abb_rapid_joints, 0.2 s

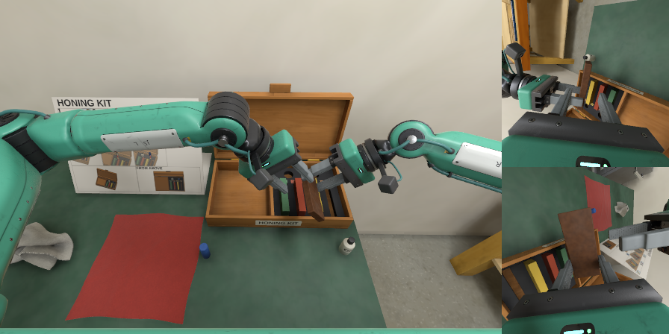R joints 75 65 -84 122 -65 47 -138, 474 -147 996, 0 77 -64, 1 64 77, 49. L joints 81 26 -81 120 -98 59 -86, 438 -95 1041, 0 -64 -77, -1 77 -64, 52. Torso joints 646. Base. Head 0 48. Camera 134 -1 1435, 66 0 -75, 0 -100 0
T_ROB_R: MoveAbsJ [74.6,64.9,-84.4,121.7,-65.0,46.9,-138.0], vmax, fine, tool0;
T_ROB_R: g_MoveTo 49.1;
T_ROB_L: MoveAbsJ [80.7,25.6,-80.9,120.1,-97.7,59.0,-85.7], vmax, fine, tool0;
T_ROB_L: g_MoveTo 51.8;
Set_torso [646.3];
Set_base [0.0,0.0,0.0];
Set_head [0.0,48.5];

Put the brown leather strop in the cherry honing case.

T_ROB_R: MoveAbsJ [74.6,64.9,-84.4,121.7,-64.9,47.0,-138.0], vmax, fine, tool0;
T_ROB_R: g_MoveTo 40.5;
T_ROB_L: MoveAbsJ [80.6,25.6,-80.9,119.9,-97.7,59.0,-86.0], vmax, fine, tool0;
Set_base [0.1,0.1,0.0];
